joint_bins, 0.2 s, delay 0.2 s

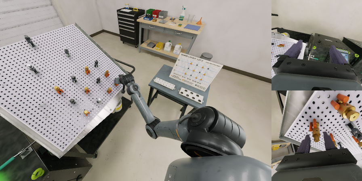R joints 19 1 25 103 -1 -72 14, 616 -464 1029, 72 -23 -66, 52 80 29, 45. L joints -11 145 40 115 -75 55 149, 383 261 1338, 0 0 -100, 0 100 0, 94. Torso joints 485. Base. Head -60 52. Camera 198 -65 1611, 31 -53 -79, -86 -51 0

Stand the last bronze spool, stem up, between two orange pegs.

129 127 129 139 127 117 127 123 128 128 128 128 128 128 128 255 128 128 128 128 128 128
